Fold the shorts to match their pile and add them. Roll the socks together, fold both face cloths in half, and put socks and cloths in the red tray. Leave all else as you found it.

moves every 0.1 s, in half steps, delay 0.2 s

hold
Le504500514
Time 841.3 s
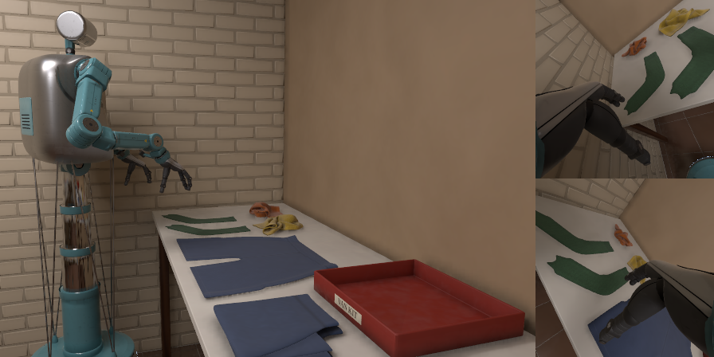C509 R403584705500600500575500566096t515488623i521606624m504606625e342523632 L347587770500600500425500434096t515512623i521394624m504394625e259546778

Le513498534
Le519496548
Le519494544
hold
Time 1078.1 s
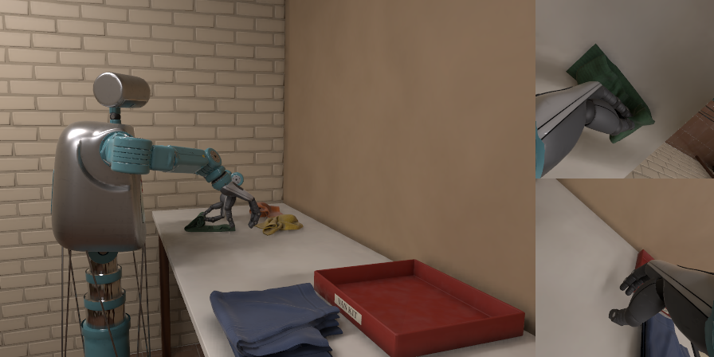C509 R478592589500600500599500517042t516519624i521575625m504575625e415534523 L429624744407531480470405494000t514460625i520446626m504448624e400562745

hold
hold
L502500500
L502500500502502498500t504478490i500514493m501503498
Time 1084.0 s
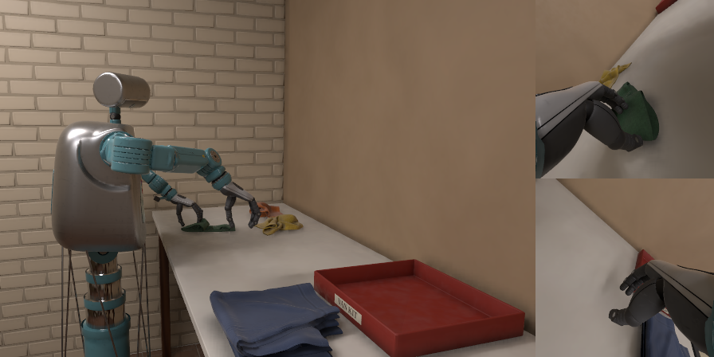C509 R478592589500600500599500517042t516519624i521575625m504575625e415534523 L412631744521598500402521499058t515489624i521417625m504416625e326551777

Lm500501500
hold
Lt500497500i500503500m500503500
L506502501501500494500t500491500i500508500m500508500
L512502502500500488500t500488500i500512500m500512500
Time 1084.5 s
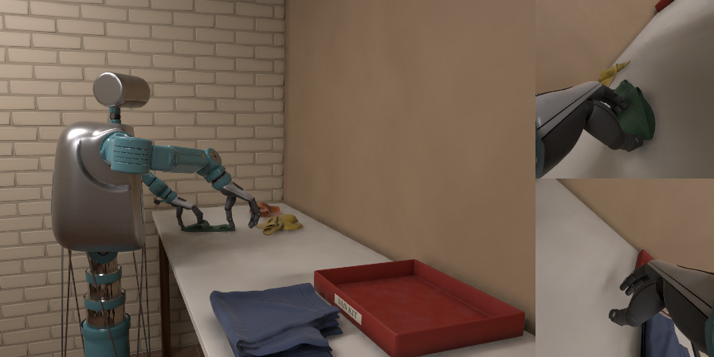C509 R478592589500600500599500517042t516519624i521575625m504575625e415534523 L413632744522598500402522499055t515488624i521418625m504418626e326552777

L512502500500500486500t500489500i500512500m500512500
L510502499500500486500t500490500i500512500m500513500
L508502499500500486500t500490500i500511500m500512500
L506502501500500486500t500490500i500505500m500506500e502506500
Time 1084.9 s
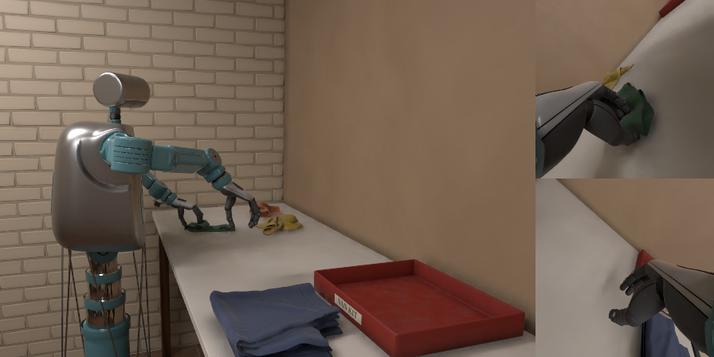C509 R478592589500600500599500517042t516519624i521575625m504575625e415534523 L415632745531595500405531499031t515477625i521431625m504431626e326554777

L506502501500500486500t500495500i500505500m500505500
L504502499500500484500i500501500m500501500
L502504500500500484500t501490497i500509498m500506498
L502502500500500486500t501481493i500514495m500509496
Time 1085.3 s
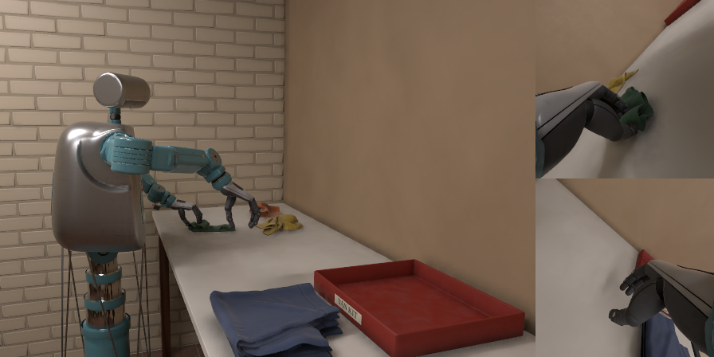C509 R478592589500600500599500517042t516519624i521575625m504575625e415534523 L417632745543590500410543499017t515470625i521438626m504438626e326556777

L504502499500500486500t501483494i500512496m500508497
L502504502502500486500t500491497i499507498m500504499
L502504500500500486500t500494499i499505499m500502500
L502502500500500486500t500496499i500504499
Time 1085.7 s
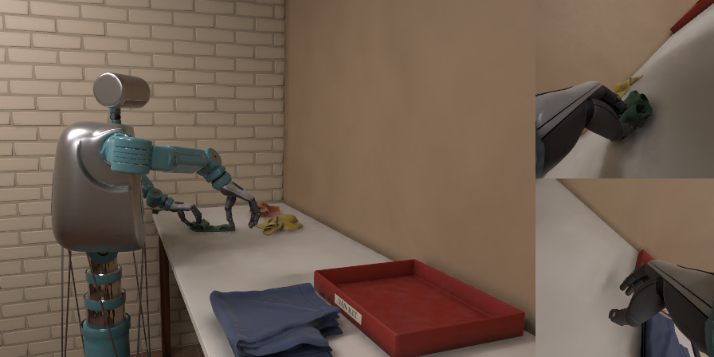C509 R478592589500600500599500517042t516519624i521575625m504575625e415534523 L418632745552585500415552500007t516464623i521442625m504442625e325558776

L502502502500500486500t500497499i500503499
L500502500500500486500t500498499
L500502500501500490500t499499500i500502500
Lt499500500m500501500
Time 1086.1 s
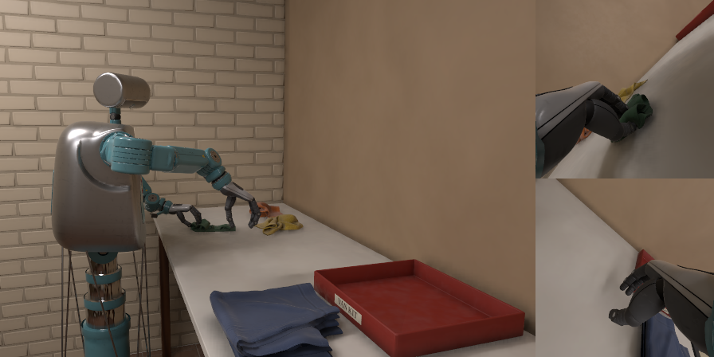C509 R478592589500600500599500517042t516519624i521575625m504575625e415534523 L418632745560580500420560499008t516465623i521442625m504442625e325561775

Li500501500
hold
Lt500499500
hold
hold
Lt499500500
Li500501500
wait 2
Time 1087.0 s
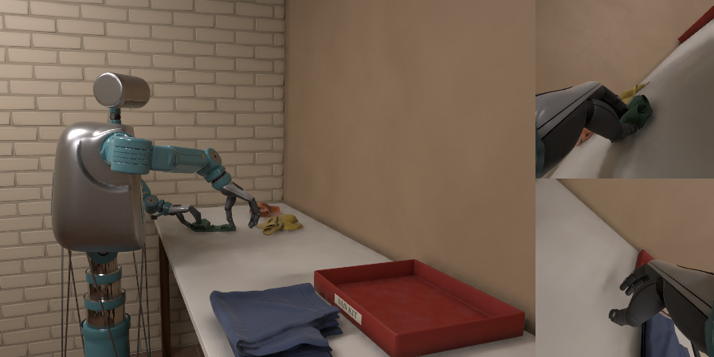C509 R478592589500600500599500517042t516519624i521575625m504575625e415534523 L418632745561579500421561500010t516467624i521441626m504442625e325561775

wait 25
L496492501500498512500t500498500i500502499
L492484501500498524500t500490497i500507497m501504498
L492480499500500530500t502480493i499513495m501507497
L492480499500502530500t502475490i499516493m501509496
L496482499498500531500
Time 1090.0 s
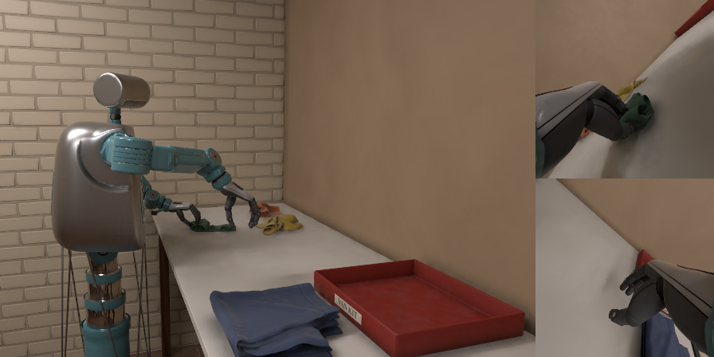C509 R478592589500600500599500517042t516519624i521575625m504575625e415534523 L416630745547588501412547499006t516464624i521443625m505443625e324556776

L500482500498498531500
L502484500498498531500i499515494
L502484500498500531500t502478491i499514494
L502486502500500530500i499513495
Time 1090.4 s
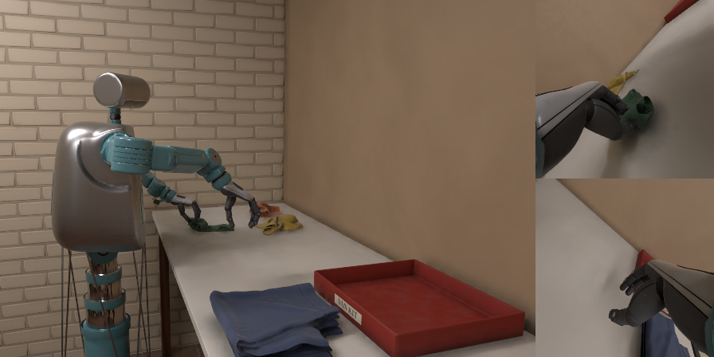C509 R478592589500600500599500517042t516519624i521575625m504575625e415534523 L415627745529596500404529498005t516464624i521444624m505444624e325551777

L504488499498498531500t502480492
L504488499498498531500t501481493i498512496m500506498
L504488499498498531500i498511496
L504488499498498531500t501482494
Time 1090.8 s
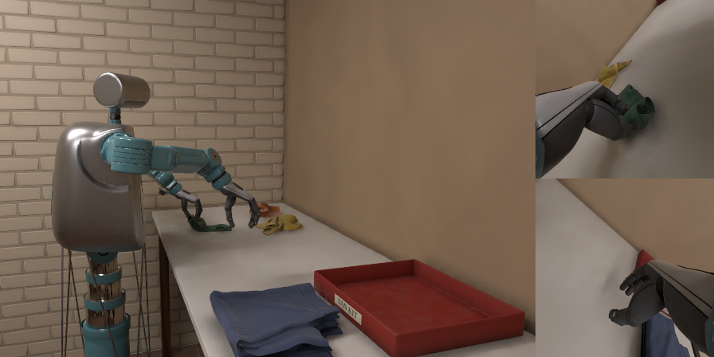C509 R478592589500600500599500517042t516519624i521575625m504575625e415534523 L415623745505600500400505497005t516465624i521445625m505445624e329550778

L504490499498498531500t501483494i499510496
L504492499498498531500t501484495i500509497m500504499
L504494501498498531500t501485495e549502501
L506496501498498531500t501486496i500508498
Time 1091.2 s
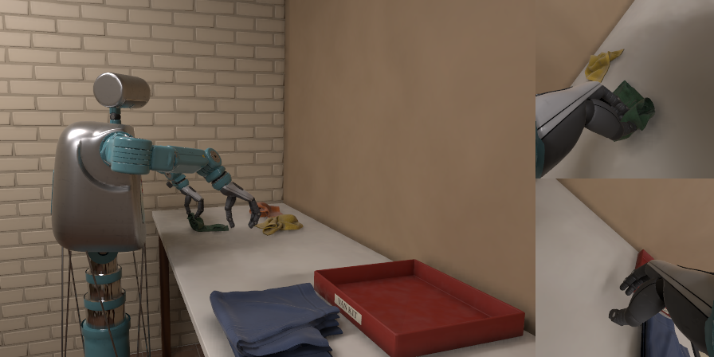C509 R478592589500600500599500517042t516519624i521575625m504575625e415534523 L415622745485599499401485496005t516465624i520445625m505446625e337551779

L508496501498498531500t501487496
L512496500498498531500t501488497i499506498
L518496501498498531500t500490497m500503499
L522498501498498531500t500491497i500504498
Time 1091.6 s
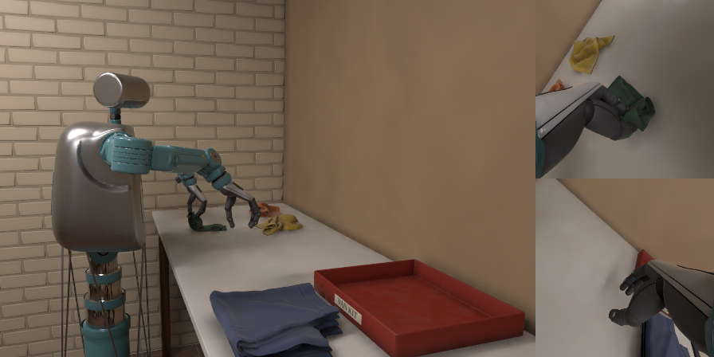C509 R478592589500600500599500517042t516519624i521575625m504575625e415534523 L417620745461592497408461495005t516466625i521445625m505446625e348552779

L525498502498498529500t500493498i500503499m499502500
L525500502500496528500t500494498
L525500502500496528500
L527502502498498531500i500503499
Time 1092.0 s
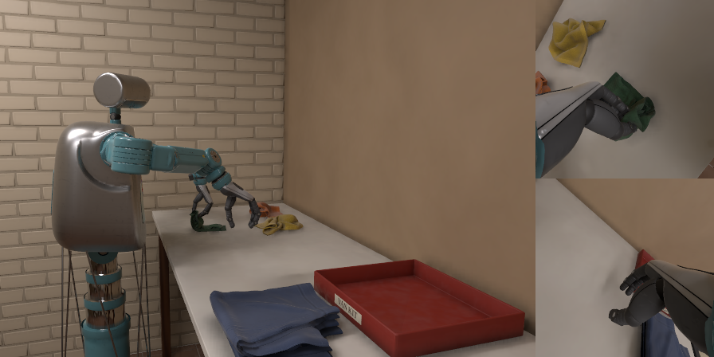C509 R478592589500600500599500517042t516519624i521575625m504575625e415534523 L421620745442581495419442494006t515466625i521445626m504446626e362553776

L527502502498498531500t500494499m501501499e567498472
L525504502498498529500
L525504502498496529500
L525508502498496529500
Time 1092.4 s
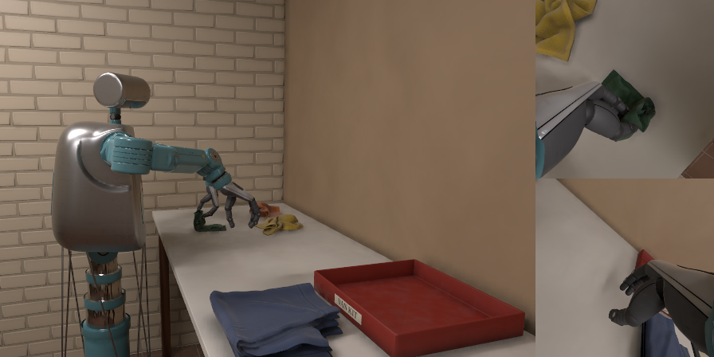C509 R478592589500600500599500517042t516519624i521575625m504575625e415534523 L425620746427568493432427494007t515467625i521445625m504445625e376554770

L525512502498496529500t500495499i500502500
L525516502496496529500
L525518502496496529500t500496499
L521518503497498523500
